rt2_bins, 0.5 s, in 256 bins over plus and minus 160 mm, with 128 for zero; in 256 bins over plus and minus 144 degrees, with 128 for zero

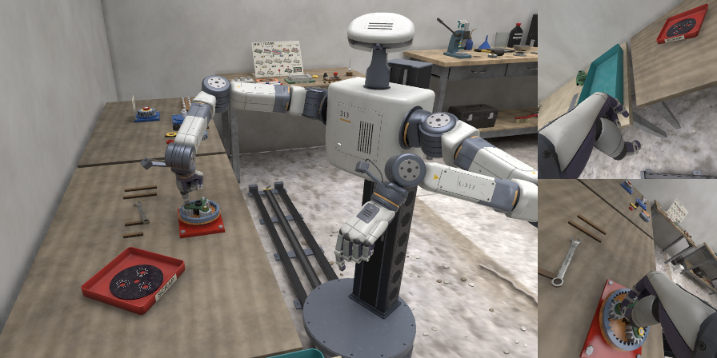R 542 -332 85, 0 0 -100, -64 -77 0, 0, tips 15 41 123, 17 53 124, 6 45 63, -10 43 56, -22 42 51. L 494 277 163, 0 0 -100, -99 17 0, 32, tips 15 -14 124, 15 -79 126, 6 -43 74, -9 -40 66, -21 -39 60. Base. Camera 1109 682 705, -61 -67 -44, -74 67 -1

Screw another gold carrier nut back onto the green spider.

0 128 129 128 128 128 74 254 128 128 128 128 128 128 128 128 128 128 128 128 128 128 128 128 128 128 128 128 128 170 128 128 128 128 128 128 128 128 128 128 128 128 128 128 128 128 128 128
